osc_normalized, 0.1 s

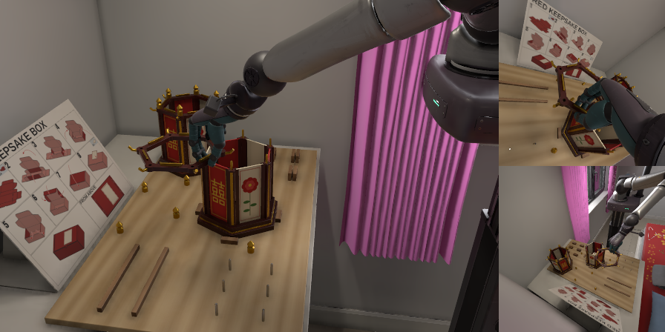R 580 97 262, 9 -4 -100, 86 -51 9, 9, tips 14 33 124, 23 57 126, 6 57 125, -10 41 57, -21 38 54. Base. Camera 382 906 696, 12 -87 -48, -99 -13 0

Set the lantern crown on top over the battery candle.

[-0.091, -0.125, -0.003, -0.005, 0.003, -0.168, 1.00, 0.000, 0.000, 0.000, 0.000, 0.000, 0.000, 0.000, 0.000, 0.000, 0.000, 0.000, 0.000, 0.000, 0.000, 0.000, 0.000, 0.000, 0.000]
